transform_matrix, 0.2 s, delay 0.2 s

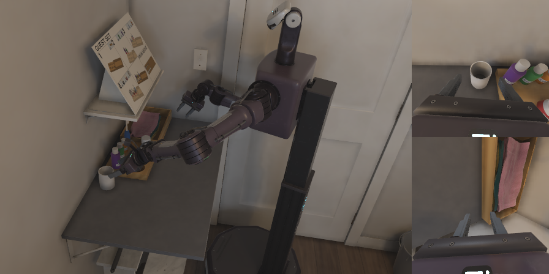R 557 -148 118, 55 4 -83, 78 34 53, 45. L 579 395 111, 77 19 -61, 23 -97 0, 86. Base. Camera -232 1370 1160, 32 -75 -57, -90 -44 7
right matrix: -0.308 0.777 0.550 0.557 0.938 0.344 0.039 -0.148 -0.159 0.528 -0.834 0.118; gripper: 0.045
left matrix: 0.598 0.234 0.767 0.579 0.141 -0.972 0.187 0.395 0.789 -0.003 -0.615 0.111; gripper: 0.086
base: 0.000 0.000 0.000

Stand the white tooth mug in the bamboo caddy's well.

right matrix: -0.308 0.776 0.550 0.557 0.938 0.344 0.039 -0.148 -0.158 0.528 -0.834 0.118
left matrix: 0.599 0.234 0.766 0.591 0.141 -0.972 0.187 0.397 0.788 -0.004 -0.615 0.100
